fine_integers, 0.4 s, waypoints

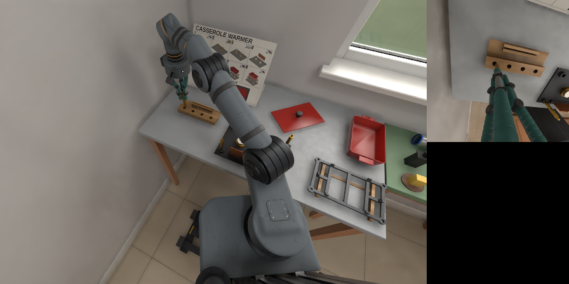R 652 262 908, 1 0 -100, 44 -90 0, 13. Base. Head -4 58. Camera 9 166 1519, 53 -4 -85, -7 -100 0
65234,26220,90829,30609,7043,78,1266,0,0,0,-708,10134

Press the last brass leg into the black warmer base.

58162,13300,91083,31487,-107,-25,0,-2,2,-1,-720,10135
